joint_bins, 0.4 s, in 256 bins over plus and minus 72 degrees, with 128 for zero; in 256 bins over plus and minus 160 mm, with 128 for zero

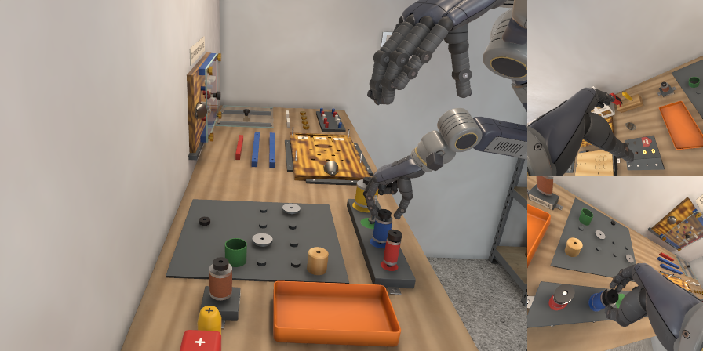R joints 33 -29 -39 125 -41 -73 40, 324 -208 104, -1 1 -100, 76 -65 -1, 34, tips 14 22 124, 24 71 125, 6 71 125, -10 40 60, -22 40 54. L joints -59 92 53 97 -74 -97 -33, 505 107 459, 0 0 -100, -100 0 0, 96, tips 15 12 123, 21 -106 124, 4 -106 125, -13 -107 122, -28 -104 102. Torso joints 735. Base. Camera 821 569 574, -24 -88 -41, -97 24 4

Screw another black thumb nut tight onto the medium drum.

102 131 183 133 211 137 33 91 128 128 128 128 128 128 128 128 128 128 128 130 128 128 130 128 128 128 128 128 128 128 255 128 128 128 128 128 128 128 128 128 128 128 128 128 128 128 128 128 128 128
